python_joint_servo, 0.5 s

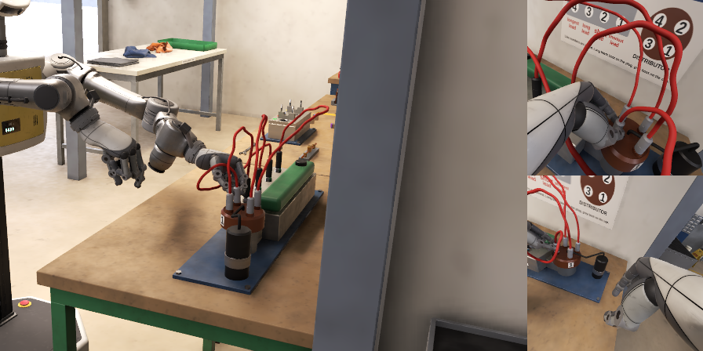R joints 88 80 -83 84 -81 47 -149, 709 -336 224, 5 24 -97, 100 -5 4, 17, tips 15 27 134, 17 74 135, 7 47 80, -11 43 71. L joints 75 18 -72 70 13 -63 147, 865 -87 150, 58 -57 -58, -72 -69 -4, 2, tips 17 -39 134, 17 -66 135, 7 -49 67, -11 -47 60. Torso joints 642. Base. Camera 1415 -1452 673, -31 90 -31, 94 35 6
right.servo_j([1.535, 1.402, -1.456, 1.467, -1.419, 0.828, -2.604])
right.gripper.move(0.017)
right.move_thumb(0.015, 0.027, 0.134)
right.move_index(0.017, 0.074, 0.135)
right.move_middle(0.007, 0.047, 0.080)
right.move_ring(-0.011, 0.043, 0.071)
left.servo_j([1.302, 0.315, -1.251, 1.217, 0.234, -1.102, 2.558])
left.gripper.move(0.002)
left.move_thumb(0.017, -0.039, 0.134)
left.move_index(0.017, -0.066, 0.135)
left.move_middle(0.007, -0.049, 0.067)
left.move_ring(-0.011, -0.047, 0.060)
torso.move(0.642)
base.move(0.000, 0.000, 0.000)

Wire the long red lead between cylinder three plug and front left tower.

right.servo_j([1.535, 1.398, -1.456, 1.460, -1.416, 0.830, -2.608])
right.gripper.move(0.018)
right.move_index(0.016, 0.075, 0.135)
right.move_middle(0.007, 0.047, 0.079)
left.servo_j([1.300, 0.309, -1.249, 1.206, 0.245, -1.100, 2.547])
left.gripper.move(0.000)
left.move_thumb(0.022, -0.077, 0.114)
left.move_index(0.025, -0.028, 0.115)
left.move_middle(0.006, -0.049, 0.068)
torso.move(0.641)
